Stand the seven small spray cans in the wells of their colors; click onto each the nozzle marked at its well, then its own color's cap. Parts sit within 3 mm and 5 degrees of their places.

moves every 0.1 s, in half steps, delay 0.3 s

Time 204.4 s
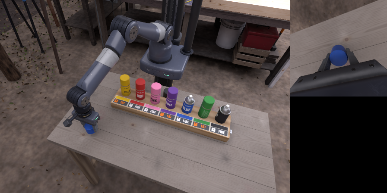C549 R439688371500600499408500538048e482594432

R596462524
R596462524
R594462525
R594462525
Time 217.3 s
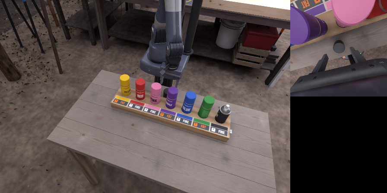C549 R537675432500600500408500538074e532546475

R496510495
R498504501498500501500
hold
hold
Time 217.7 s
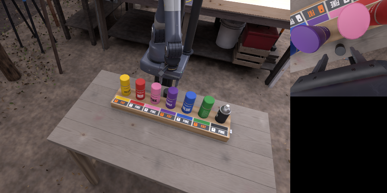C549 R535674427500600500408500538074e531546475

R505500517
R511506532
R512528534
R510552526
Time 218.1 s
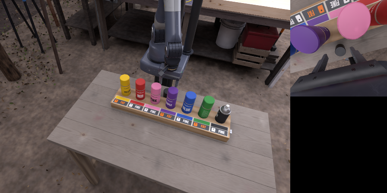C549 R535674428500600499408500538074e531546475

R506556515
R500550506
R498534501
R498522501
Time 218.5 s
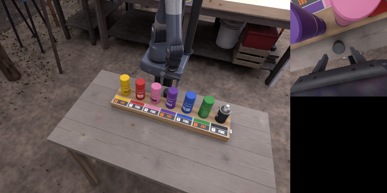C549 R538682434500600500408500538074e533547472

R499510503
hold
hold
hold
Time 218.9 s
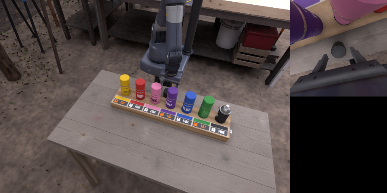C549 R538689434500600500408500538074e534551462

R500502500
R500506500
R498508501
R498510501
R498512501
